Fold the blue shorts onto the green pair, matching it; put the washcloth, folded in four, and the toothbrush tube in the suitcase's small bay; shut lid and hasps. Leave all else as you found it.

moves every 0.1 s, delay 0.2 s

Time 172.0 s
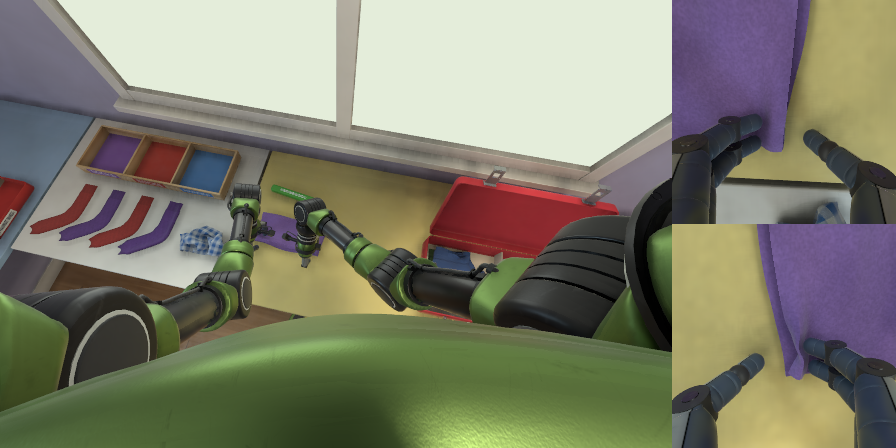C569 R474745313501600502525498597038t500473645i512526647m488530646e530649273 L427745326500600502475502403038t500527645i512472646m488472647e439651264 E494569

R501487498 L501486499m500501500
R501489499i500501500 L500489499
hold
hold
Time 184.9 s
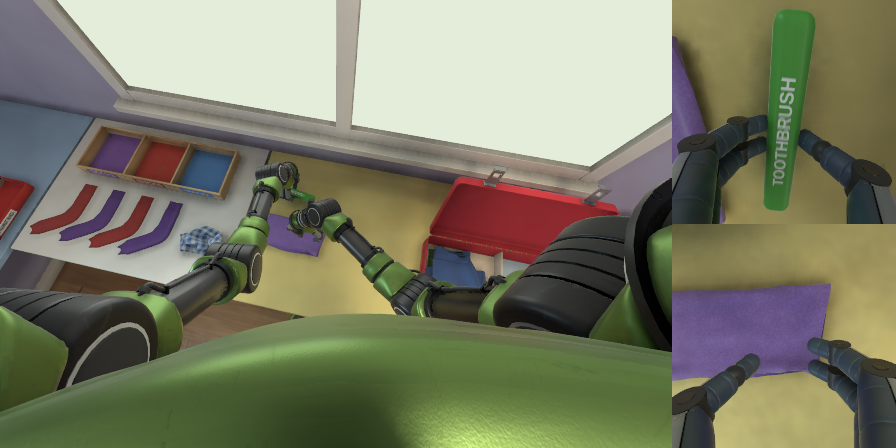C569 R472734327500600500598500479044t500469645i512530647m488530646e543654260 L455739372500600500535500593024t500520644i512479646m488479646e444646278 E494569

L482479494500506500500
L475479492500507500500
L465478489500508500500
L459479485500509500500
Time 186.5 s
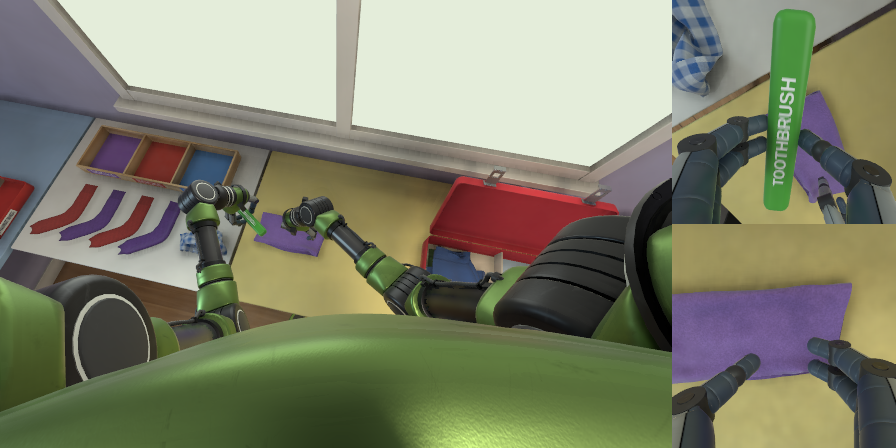C569 R466735329500600500597500478044t500469645i512530647m488530646e539653264 L422718337500600501573500569024t500520644i512479646m488479646e439654246 E494569

R485505504 L491497463500508500500
R487506503500501500500 L492498466499507500500
R489507502500501500500 L493498469499507500500
R491508502 L495499472499506501500
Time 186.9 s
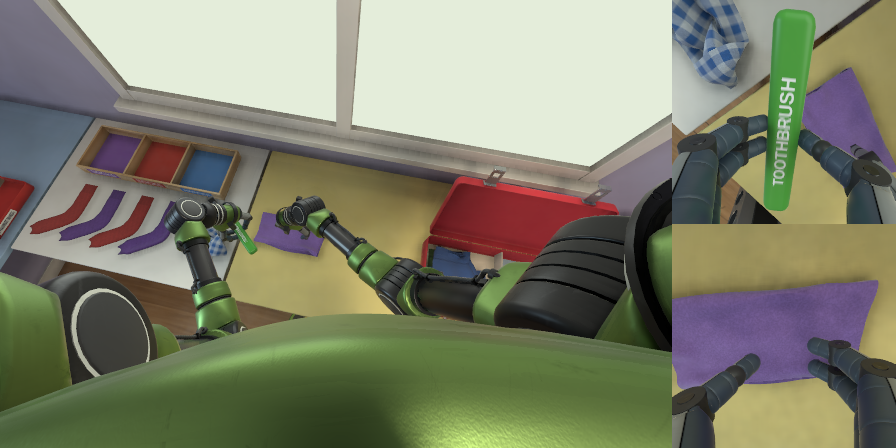C569 R460737331500600500597500476044t500469645i512530647m488530646e535651268 L418717323500600501580499560024t500520644i512479646m488479646e443654237 E494569

R493508502500501501500 L496499476500505501500
R494506502 L496499478500504500500
R496505501 L497499481500504500500
R497504500501501500500 L498499483
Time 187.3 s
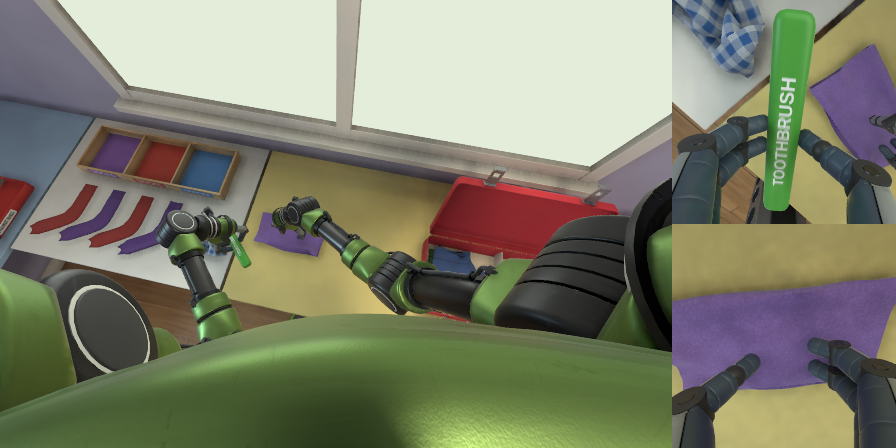C569 R457740332500600500597500475044t500469645i512530647m488530646e531650271 L416717314500600500584500554024t500520644i512479646m488479646e447654231 E494569

L499499488499502500500
hold
R501500499500500500500
hold
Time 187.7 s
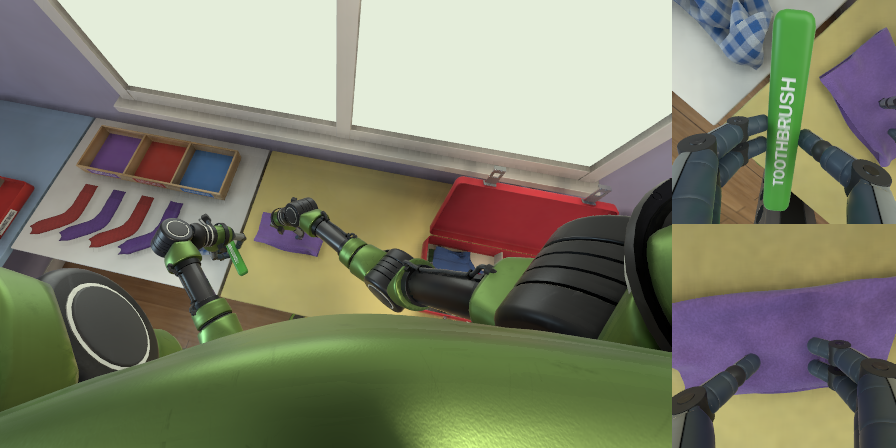C569 R456742332500600500596500474044t500469645i512530647m488530646e529649273 L415717309500600500586500551024t500520644i512479646m488479646e449654229 E494569

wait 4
R502499499
hold
hold
hold
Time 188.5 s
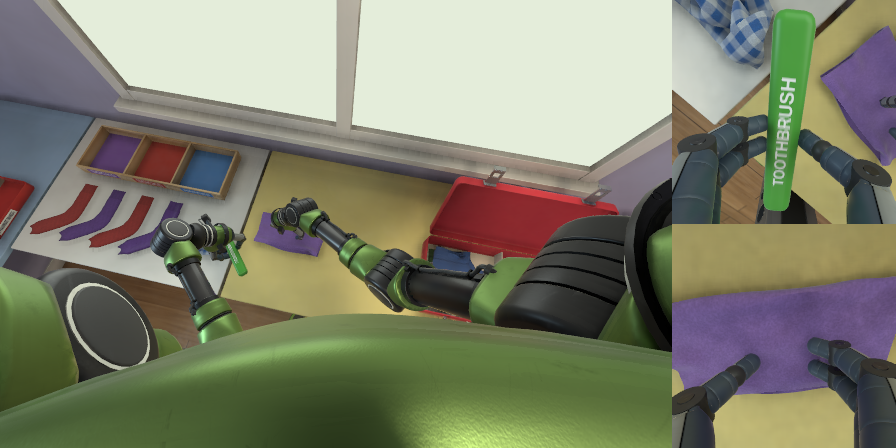C569 R456742332500600500596500474044t500469645i512530647m488530646e529649273 L415717309500600500586500551024t500520644i512479646m488479646e449654229 E494569

R500501499
R500504499
R500507500
R501509500
R501508500
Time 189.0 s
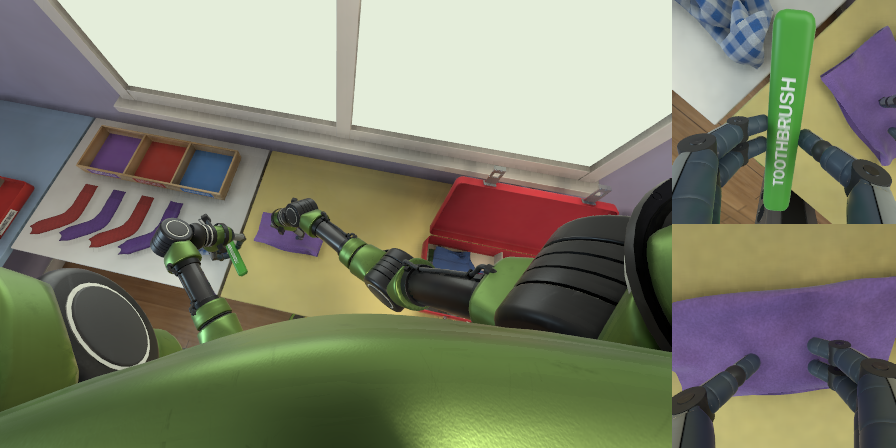C569 R456742332500600500596500474044t500469645i512530647m488530646e529649273 L415717309500600500586500551024t500520644i512479646m488479646e449654229 E494569

R501506499
R501503500
hold
hold
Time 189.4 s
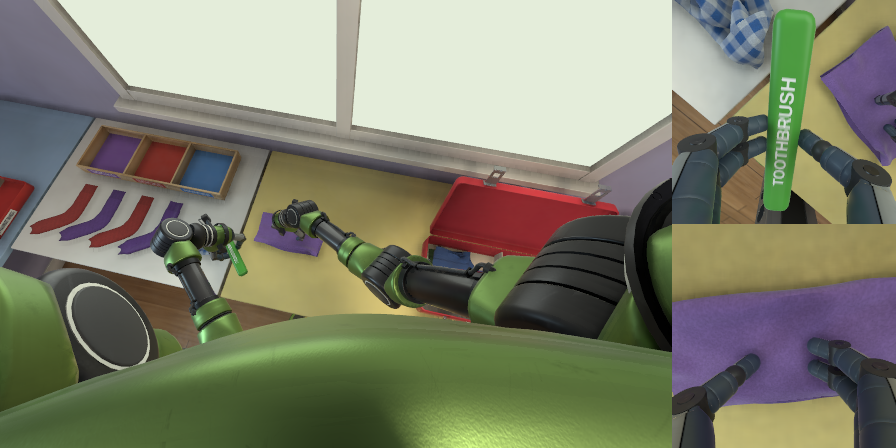C569 R456745332500600500596500474044t500469645i512530647m488530646e527648274 L415717309500600500586500551024t500520644i512479646m488479646e449654229 E494569

hold
Rt500505500i500495500m500496500
hold
Ri500495500m500496500
Rt500505500i500495500m500496500
Ri500495500m500496500
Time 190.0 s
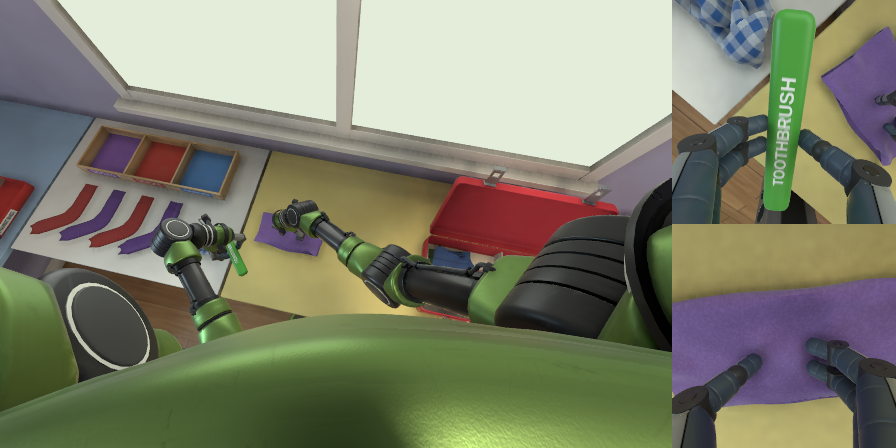C569 R456746333500600500596500474039t500472645i512528647m488527646e527648275 L415717309500600500586500551024t500520644i512479646m488479646e449654229 E494569

Rt500505500i500495500m500496500
Rt500505500i500495500m500496500
Rt500505500i500495500m500496500
Rt500505500i500494500m500496501
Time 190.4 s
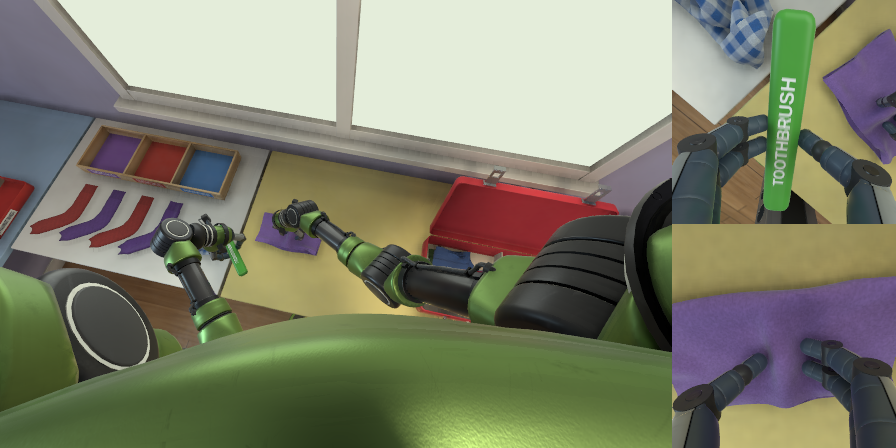C569 R456746333500600500596500474030t500476645i512523647m488523646e527648275 L415717309500600500586500551024t500520644i512479646m488479646e449654229 E494569

Rt500505500i500494500m500496501
Rt500505500i500494500m500496500
Rt500505500i500494500m500494500
Rt500505500i500494500m500494500
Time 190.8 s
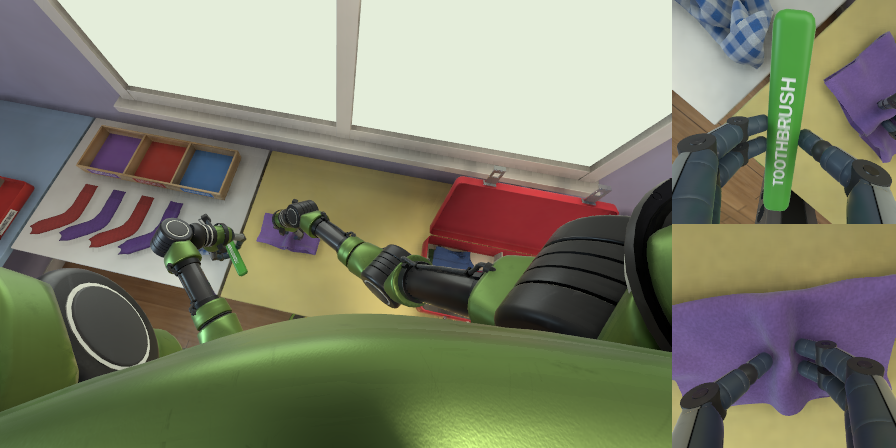C569 R456746333500600500596500474022t500481646i512519647m488520647e527648275 L415717309500600500586500551024t500520644i512479646m488479646e449654229 E494569

Rt500506500i500494500m500495500
Rt500506500i500493500m500494500
Rt500506499i500493499m500494499
Rt500502499i500492499m500494499
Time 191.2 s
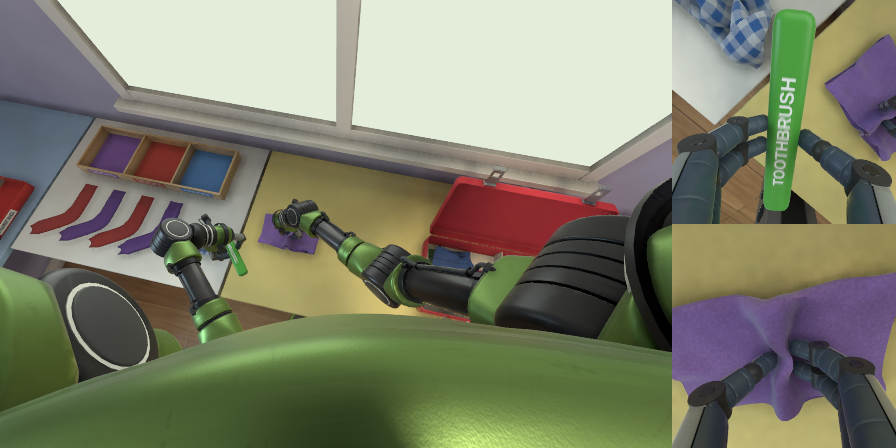C569 R456746333500600500596500474012t500485646i512513647m488515647e527648275 L415717309500600500586500551024t500520644i512479646m488479646e449654229 E494569

Rt500501499i500497498m500493499
hold
R500501499m500493499
Ri500498499m500493499
Rt500506498i500496499m500495498
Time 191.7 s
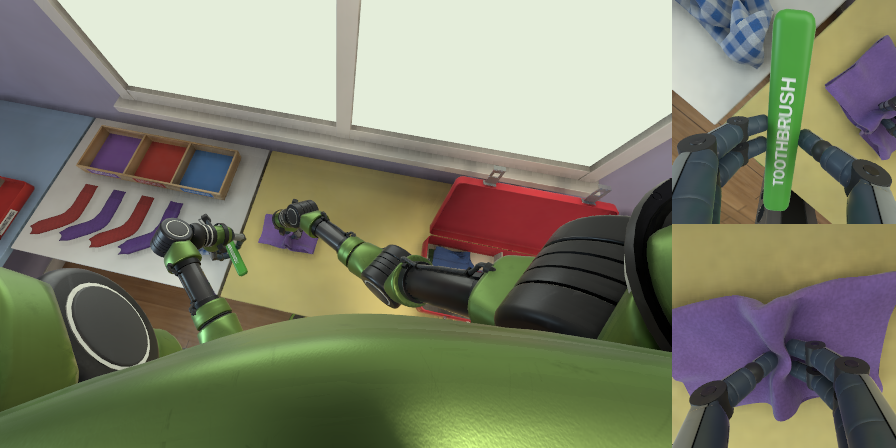C569 R456746333500600500596500474008t500485646i512510647m488510648e527648275 L415717309500600500586500551024t500520644i512479646m488479646e449654229 E494569

Rt500512495i500491497m500491496
Rt500518492i500487494m500487493
Rt500518492i500487494m500486493
hold
hold
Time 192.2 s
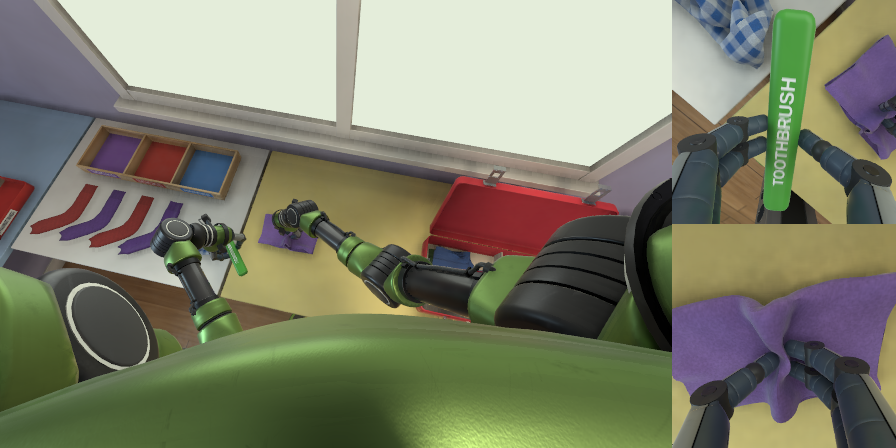C569 R456746333500600500596500474004t500488645i512508646m488509647e527648275 L415717309500600500586500551024t500520644i512479646m488479646e449654229 E494569

R501501499
hold
hold
R501502498
hold
hold
Lt500483494
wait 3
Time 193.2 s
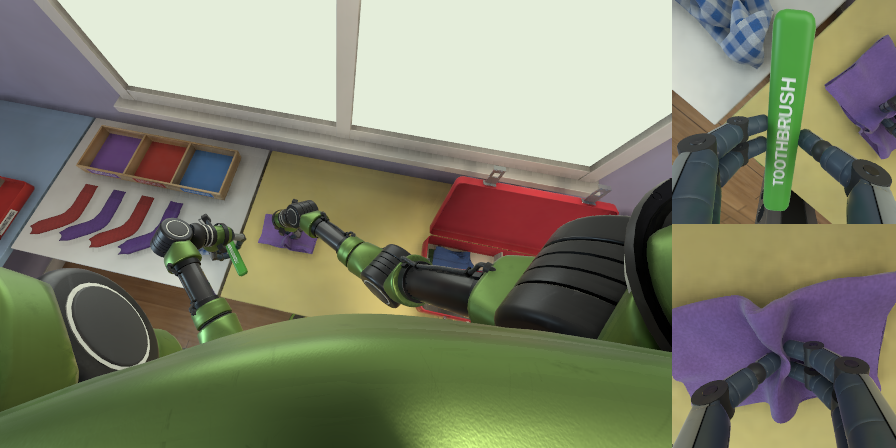C569 R456746333500600500596500474002t500489645i512508646m488508647e527648275 L415717309500600500586500551024t500520644i512479646m488479646e449654229 E494569

R501501499
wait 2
R501499499
R501496498
R501494498
R501491499
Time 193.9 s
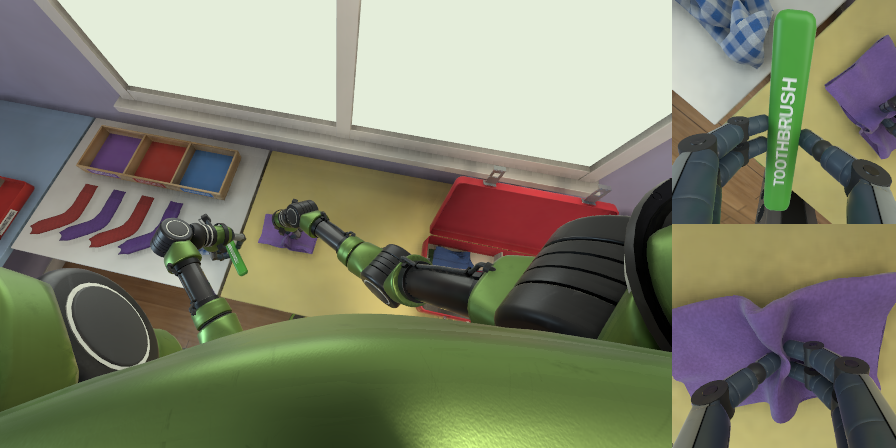C569 R456745333500600500596500474002t500489645i512508646m488508647e527648275 L415717309500600500586500551024t500521644i512479646m488479646e449654229 E494569

R501488500
R501486500
R501484499
R501482499 Lt500483494i500516494m500516494
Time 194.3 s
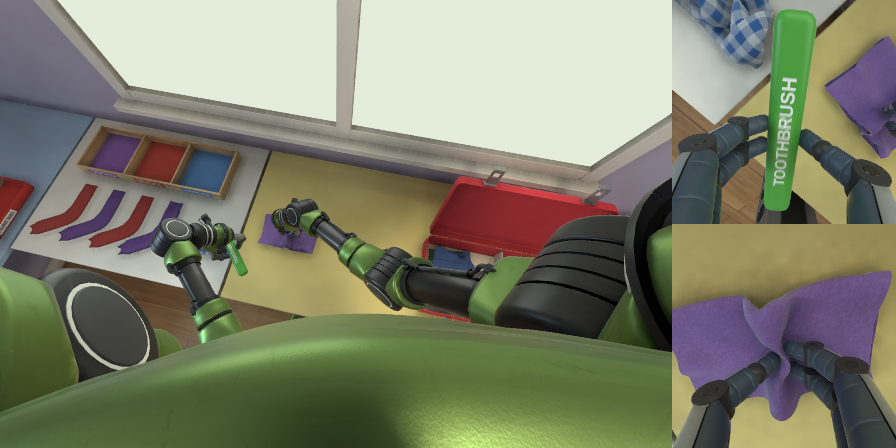C569 R456743332500600500596500474001t500489645i512508646m488508647e528649273 L415717309500600500586500551024t500521644i512479646m488479646e449654229 E494569

R500479499500499500500
R501477499500498500500
R501476499500497500500
R501475499500496500500
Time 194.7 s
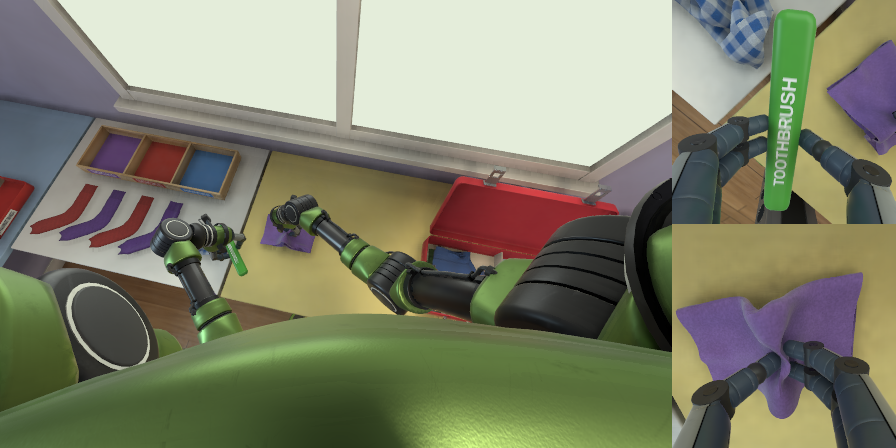C569 R456738332500600500597500474001t500489645i512508646m488508647e531650271 L415717309500600500586500551024t500521644i512479646m488479646e449654229 E494569

R501476499500496500500
R502476499500496500500
R502478499500496500500
R501479499500496500500
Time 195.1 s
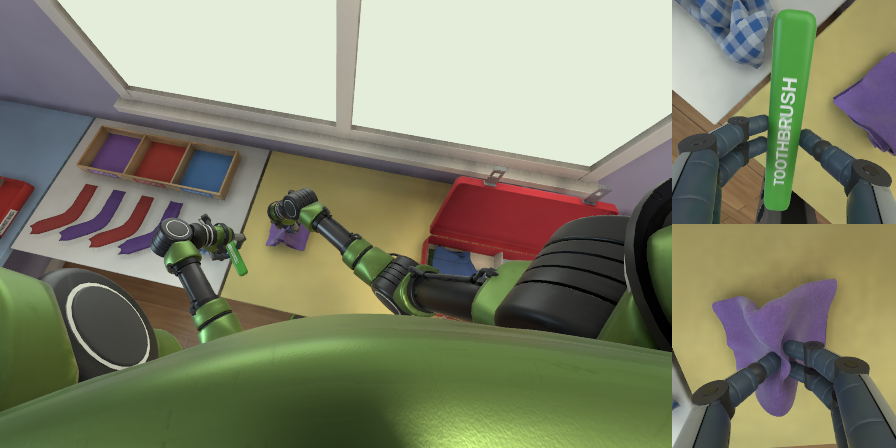C569 R456728332500600501598500478001t500489645i512508646m488508646e533651269 L415717309500600500586500551024t500521645i512479646m488479646e449654229 E494569

R501482498
R501484498500498500500
R502487498499498500500
R502489499499498500500
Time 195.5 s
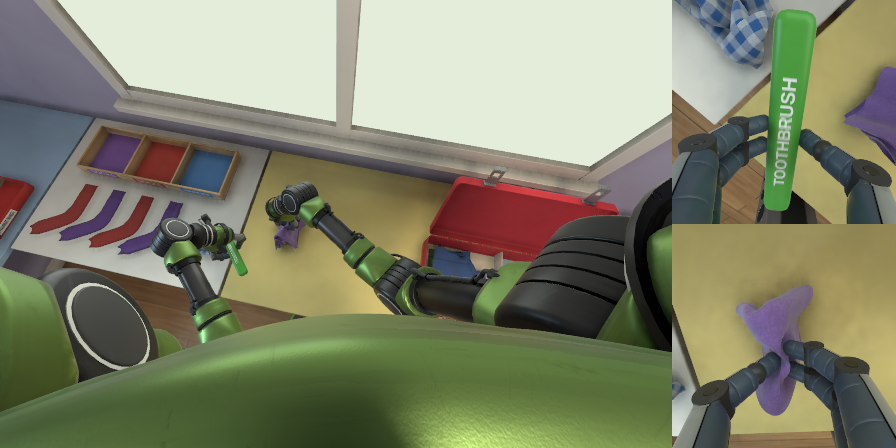C569 R456721332500600501598500482001t500489645i512508646m488508646e534651268 L415717309500600500586500551024t500521645i512479646m488479646e449654229 E494569

R501490499500498500500
R501492499
R501495499500499500500
hold
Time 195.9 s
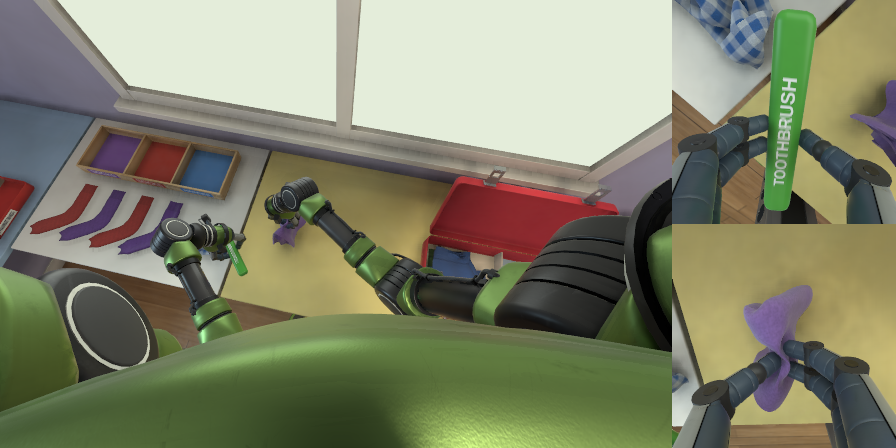C569 R457717332500600500599500485001t500489645i512508646m488508646e534651268 L415717309500600500586500551024t500521645i512479646m488479646e449654229 E494569

hold
hold
hold
hold
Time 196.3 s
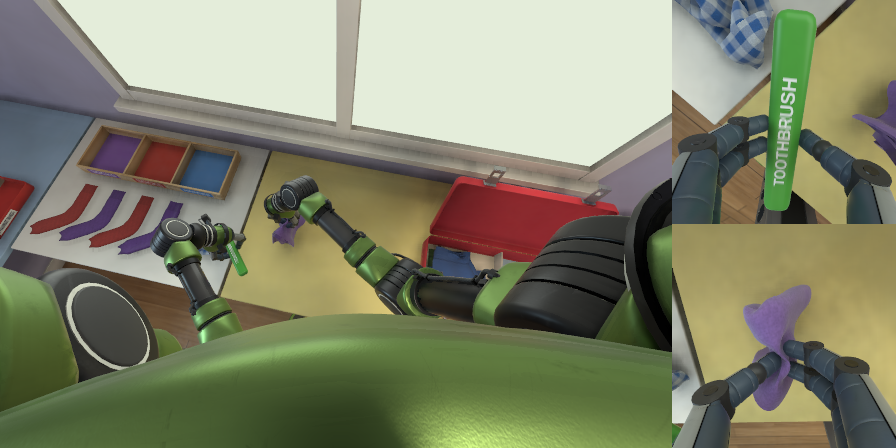C569 R457716332500600500599500486001t500489645i512508646m488508646e534651268 L415717309500600500586500551024t500521645i512479646m488479646e449654229 E494569

hold
hold
hold
hold
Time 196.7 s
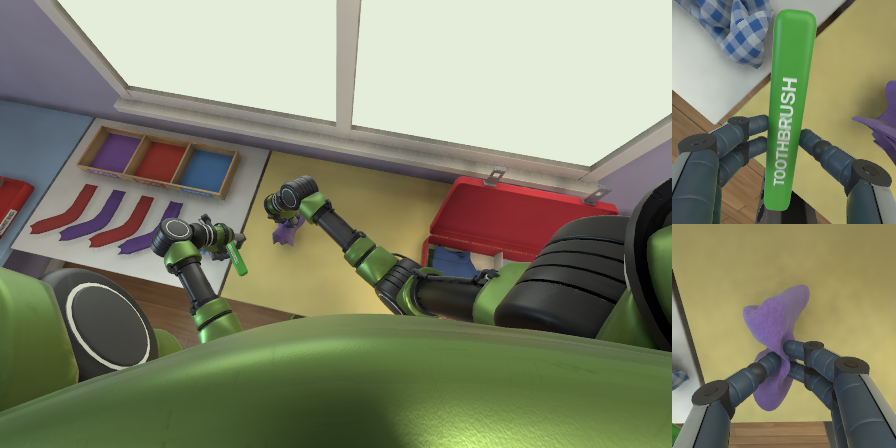C569 R457716332500600500599500486001t500489645i512508646m488508646e534651268 L415717309500600500586500551024t500521645i512479646m488479646e449654229 E494569

hold
hold
hold
hold
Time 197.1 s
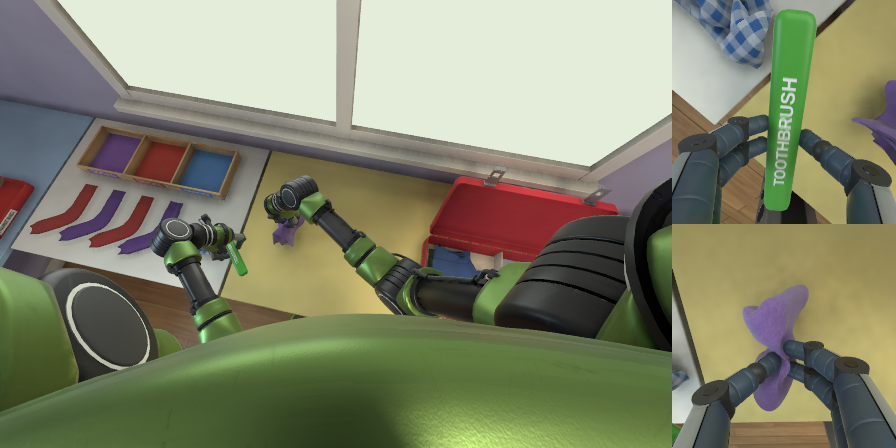C569 R457716332500600500599500486001t500489645i512508646m488508646e534651268 L415717309500600500586500551024t500521645i512479646m488479646e449654229 E494569

hold
hold
hold
hold
